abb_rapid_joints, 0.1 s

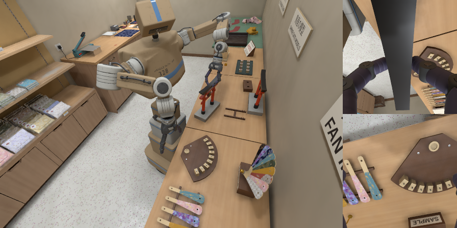R joints -49 136 44 98 -71 26 46, 399 -391 250, 0 0 -100, 0 100 0, 126, tips 0 -74 146, 0 74 147. L joints 113 38 -104 120 -57 18 -4, 343 129 254, -1 -40 -92, 100 -4 1, 21, tips 0 19 145, 0 -19 146. Torso joints 572. Base. Camera 733 -722 885, -49 53 -70, 79 61 -10
T_ROB_R: MoveAbsJ [-48.6,136.3,43.7,97.5,-70.8,26.0,46.5], vmax, fine, tool0;
T_ROB_R: g_MoveTo 126.1;
T_ROB_R: Set_thumb [0.0,-74.4,146.1];
T_ROB_R: Set_index [0.0,73.6,146.7];
T_ROB_L: MoveAbsJ [112.9,38.1,-103.7,119.7,-56.9,17.9,-4.5], vmax, fine, tool0;
T_ROB_L: g_MoveTo 21.4;
T_ROB_L: Set_thumb [0.0,18.9,144.9];
T_ROB_L: Set_index [0.0,-19.0,145.8];
Set_torso [572.1];
Set_base [0.0,0.0,0.0];

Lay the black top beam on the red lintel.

T_ROB_R: MoveAbsJ [-48.7,136.3,43.7,97.5,-70.7,26.0,46.5], vmax, fine, tool0;
T_ROB_L: MoveAbsJ [111.4,37.9,-104.1,121.2,-55.8,16.1,-3.7], vmax, fine, tool0;
T_ROB_L: g_MoveTo 6.6;
T_ROB_L: Set_thumb [0.0,-4.5,133.8];
T_ROB_L: Set_index [0.0,15.3,127.3];
Set_base [0.0,0.1,0.0];
